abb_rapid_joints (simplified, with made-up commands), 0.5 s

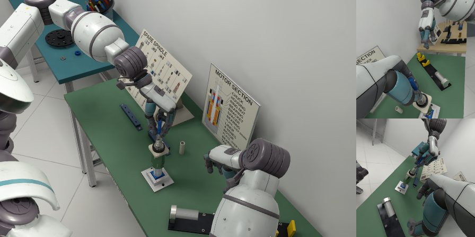R joints 82 54 -27 106 104 -98 -42, 641 -287 283, 0 1 -100, 4 100 1, 41, tips 22 15 146, 22 100 148, 9 54 93. L joints 137 48 -102 125 87 -44 41, 594 -19 276, -16 -21 -96, -71 70 -4, 1, tips 24 -42 153, 24 -70 155, 9 -56 78. Torso joints 389. Base. Camera 162 -707 1143, 42 57 -70, 84 -54 7
T_ROB_R: MoveAbsJ [81.8,54.0,-26.9,105.7,103.6,-97.6,-42.4], v10, fine, tool0;
T_ROB_R: g_MoveTo 41.3;
T_ROB_R: Set_thumb [21.7,15.4,146.4];
T_ROB_R: Set_index [21.6,100.1,148.0];
T_ROB_R: Set_middle [8.8,54.0,92.6];
T_ROB_L: MoveAbsJ [136.6,47.6,-101.6,124.8,87.2,-43.9,41.2], v10, fine, tool0;
T_ROB_L: g_MoveTo 0.7;
T_ROB_L: Set_thumb [24.1,-42.0,153.4];
T_ROB_L: Set_index [24.3,-70.1,155.1];
T_ROB_L: Set_middle [8.6,-56.0,78.3];
Set_torso [389.1];
Set_base [0.0,0.0,0.0];

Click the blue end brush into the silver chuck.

T_ROB_R: Set_thumb [21.8,15.3,146.4];
T_ROB_R: Set_index [21.5,100.1,148.1];
T_ROB_R: Set_middle [8.8,54.2,92.1];
T_ROB_L: MoveAbsJ [136.2,47.5,-101.8,124.8,86.4,-43.7,41.5], v20, fine, tool0;
T_ROB_L: g_MoveTo 0.0;
T_ROB_L: Set_thumb [24.1,-57.0,148.4];
T_ROB_L: Set_index [26.6,-55.8,150.0];
T_ROB_L: Set_middle [8.6,-56.0,78.4];
Set_base [-0.1,-0.1,0.0];
